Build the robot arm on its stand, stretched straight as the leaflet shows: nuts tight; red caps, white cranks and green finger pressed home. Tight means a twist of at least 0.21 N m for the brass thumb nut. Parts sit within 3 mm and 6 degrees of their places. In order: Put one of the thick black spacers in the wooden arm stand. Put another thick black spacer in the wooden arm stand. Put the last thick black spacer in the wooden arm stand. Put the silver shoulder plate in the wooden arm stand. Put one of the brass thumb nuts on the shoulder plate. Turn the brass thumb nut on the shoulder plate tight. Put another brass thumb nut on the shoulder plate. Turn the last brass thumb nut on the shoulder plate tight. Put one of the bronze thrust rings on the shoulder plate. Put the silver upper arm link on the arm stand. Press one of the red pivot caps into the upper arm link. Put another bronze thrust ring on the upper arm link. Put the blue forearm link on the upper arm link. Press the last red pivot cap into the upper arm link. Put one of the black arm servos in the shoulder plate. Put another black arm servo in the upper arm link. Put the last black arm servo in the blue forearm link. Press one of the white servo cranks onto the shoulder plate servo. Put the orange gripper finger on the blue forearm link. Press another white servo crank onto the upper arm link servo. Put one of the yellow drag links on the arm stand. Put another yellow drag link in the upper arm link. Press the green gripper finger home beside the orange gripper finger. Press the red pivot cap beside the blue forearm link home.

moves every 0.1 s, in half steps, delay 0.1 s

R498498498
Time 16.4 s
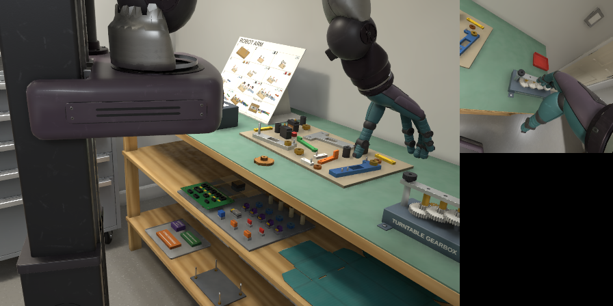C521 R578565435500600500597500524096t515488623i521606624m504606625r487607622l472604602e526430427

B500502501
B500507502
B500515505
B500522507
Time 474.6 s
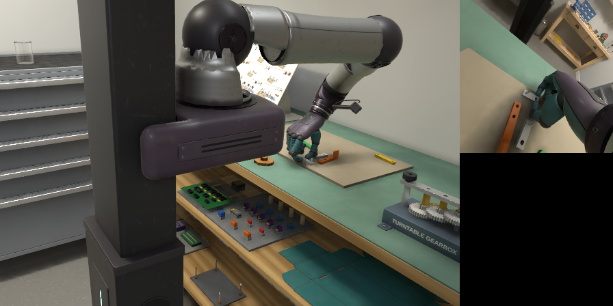C521 R559610528500600500416500446003t518533606i519558608m506544573r490540565l479539559e576520467

Rt500505499i501494498m500500497r500500497l501500497
Rm500500497r500500497l501500498
Rm500500497l500500498
Rt500505498m500500497r500500497l500500498
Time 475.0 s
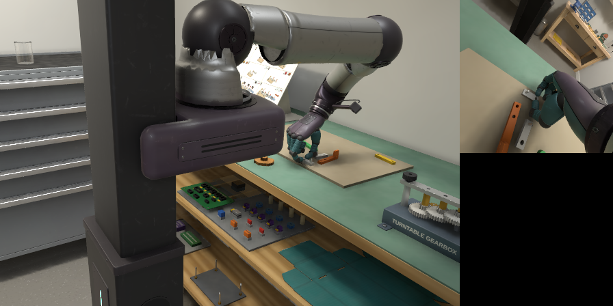C521 R559610528500600500416500446002t518534606i519558608m506544569r491540561l479539556e576520467

hold
R500498498m500500497r500500497l500501498
R500484498
R500466498m500500497r499501498l500501498
R500432498
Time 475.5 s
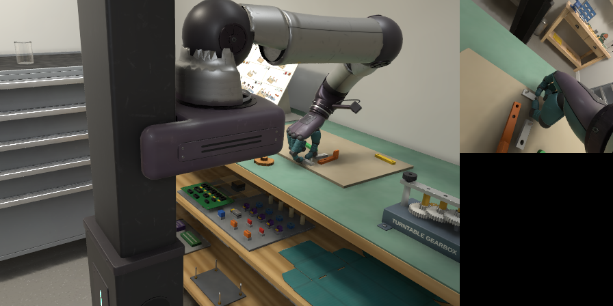C521 R559609528500600500416500446002t518534606i519558608m506544565r491540558l479540553e576520467

R500404498
R500380496m500501499r500501499l500501499e508436479
R498368498
R493364505500504500500
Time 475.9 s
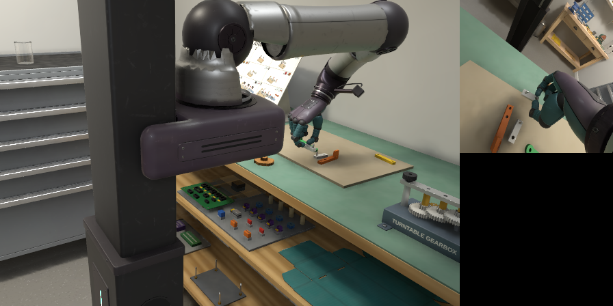C521 R559596528500600500416500446002t518534606i519558608m506544564r490541557l478541552e577511465

R486368516500512500500r500502499
R470384536500524500500
R456408556500534500500
R446438569500542500500e481480530
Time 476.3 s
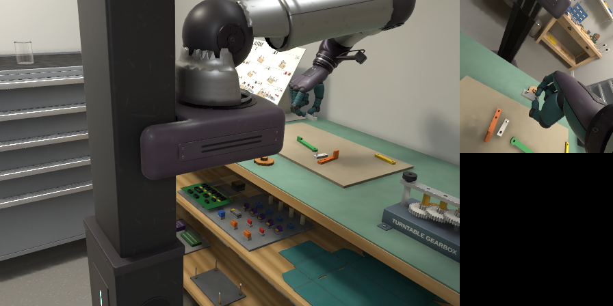C521 R557575531500600501413500451003t518534606i519558608m506545563r490543556l478542551e577500463

R440464576500546500500e482496534
R439482578500548500500e482504536
R439492578500548500500
R439496578500548502500
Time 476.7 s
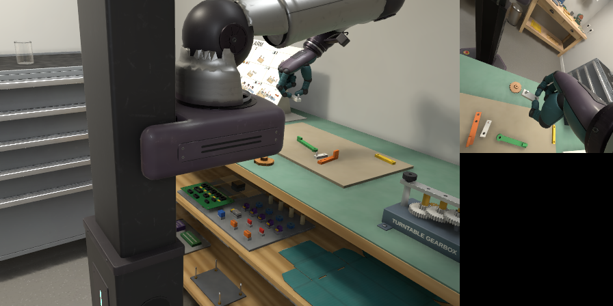C521 R548567543501600500404501473003t518534606i519558608m506545563r490543556l478542551e574498468

R439498578502548502500
R439498578502548500500
R442498575502546500500
R449498566502540500500
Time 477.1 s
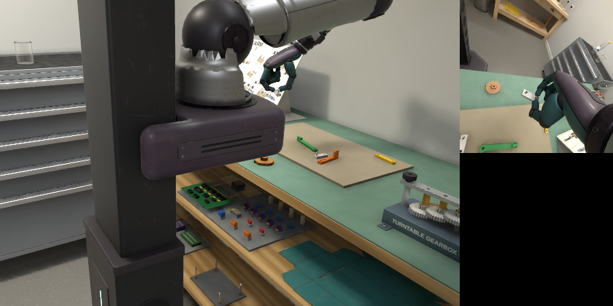C521 R538567556500600500400500500003t518534606i519558608m506545563r490543556l478542551e570498474

R460498553502532500500
R474498533502522500500
hold
hold
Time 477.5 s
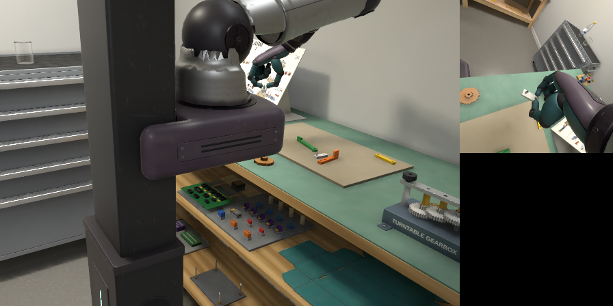C521 R531567566500600500402500519003t518534606i519558608m506545563r490543556l478542551e566497479

hold
hold
hold
B500504500
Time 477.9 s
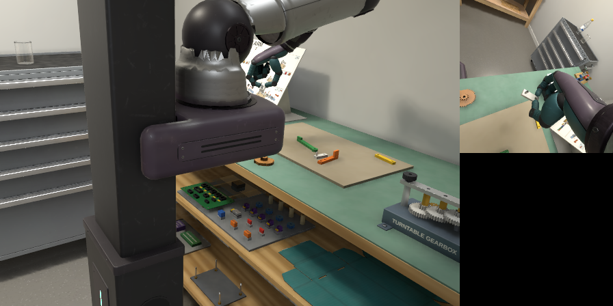C521 R530567567500600500402500521003t518534606i519558608m506545563r490543556l478542551e566496479

B500510500
Ri501494496 B500517500
B499524500
B499531500
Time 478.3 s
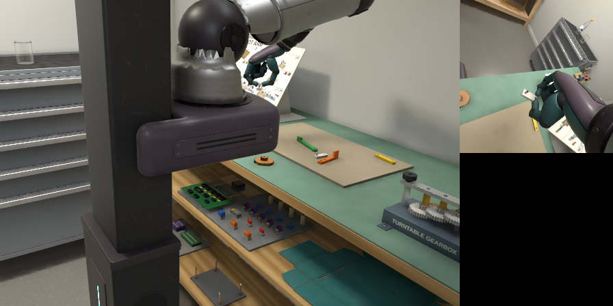C521 R528567571500600500402500521003t518534606i519558608m506545563r490543556l478542551e564496482

B499537501
B500542501
B499547500
B499552500
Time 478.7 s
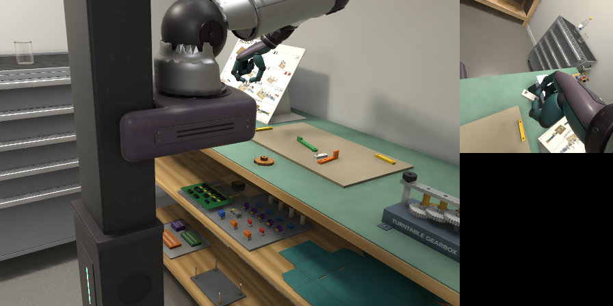C521 R518567585500600500402500521003t518533606i519558608m506545563r490543556l478542551e555496495

B499557501
B499561501
B499563500
B499565500
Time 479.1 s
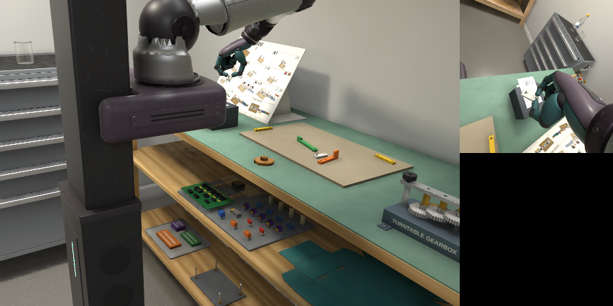C521 R503567606500600500402500521003t518533606i519558608m506545563r490543556l478542551e542496515

B499567501
B498568501
B498568501
B499567501
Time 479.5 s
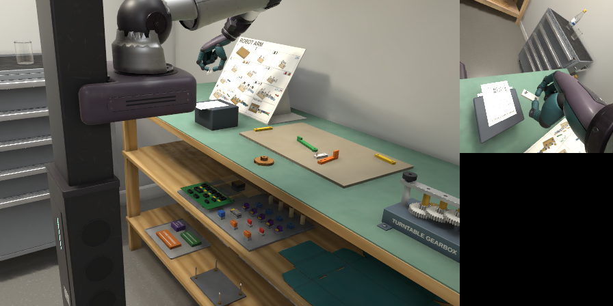C521 R487567630500600500402500521003t518533606i519558608m506545563r490543556l478542551e525496539

B499566500
B499564500
B499561501
B499557501
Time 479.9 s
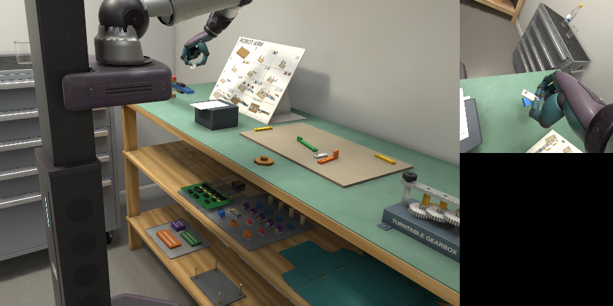C521 R471567654500600500402500521003t518533606i519558608m506545563r490543556l478542551e509496563

B499553500
B499549500
B499544501
B499538501
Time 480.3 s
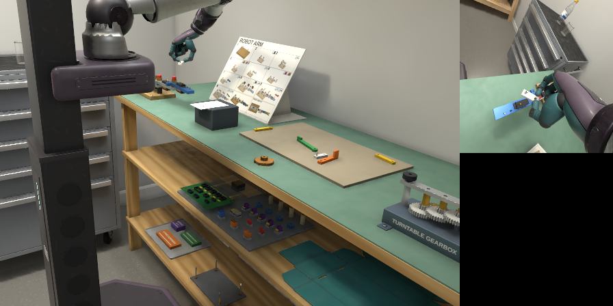C521 R458567672500600500402500521003t518533606i519558608m506545563r490543556l478542551e496496582

B500531500
B500525500
B500518500
B499511500
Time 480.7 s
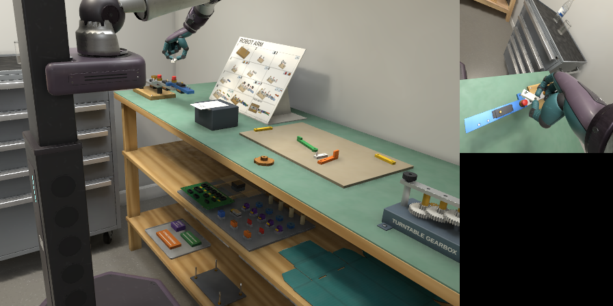C521 R450567683500600500402500520003t518533606i519558608m506545563r490543556l478542551e488496594

hold
hold
hold
hold
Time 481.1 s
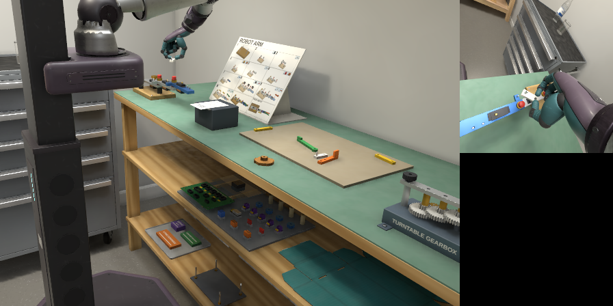C521 R449567684500600500402500520003t518533606i519558608m506545563r490543556l478542551e486496596

hold
hold
hold
hold
R488498514500510500500
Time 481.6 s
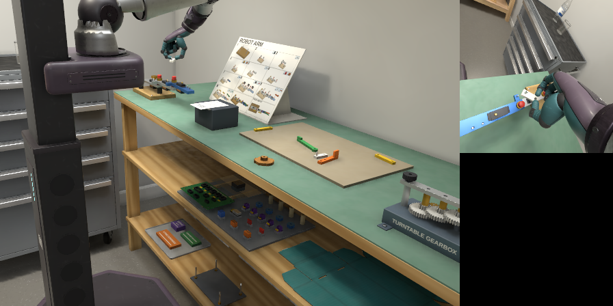C521 R449567684500600500402500520003t518533606i519558608m506545563r490543556l478542551e486496596

R475498531500522500500
R460498551500534500500
R453498562500540500500
R448498571502546500500
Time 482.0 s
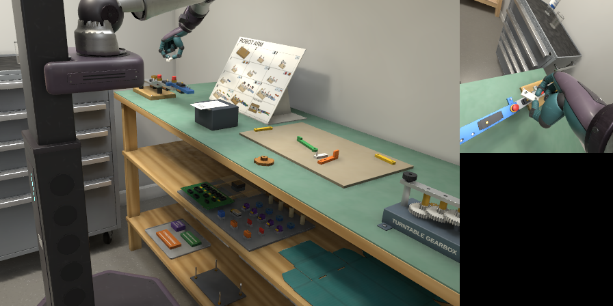C521 R445567690500600500405500532003t518533606i519558608m506545563r490543556l478542551e484496598

R446498573502548500500
R446498573502548500500
R446496573502548500500
R446500573502548500500
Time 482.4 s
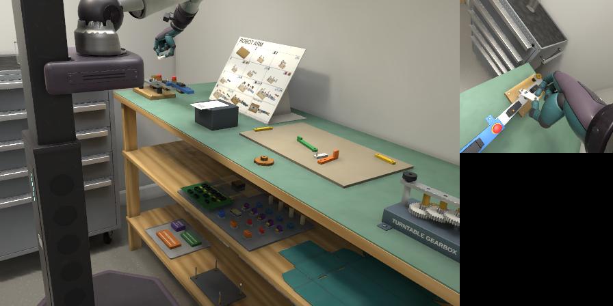C521 R437567702500600499417500556003t518533606i519558608m506545563r490543556l478542551e478493605

R446504575502548500500
R446520573502548500500
R448542571502546500500
R460576553502536500500t501504498e445536547
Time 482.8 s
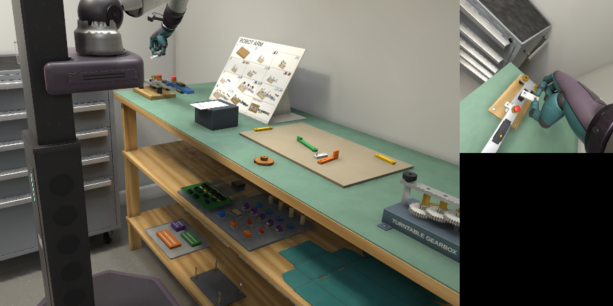C521 R428569715500600499435500576003t518533607i519558608m506545563r490543556l478542551e468491612

R474602533502524500500e464558538
R488608514
R494594503
R498560498
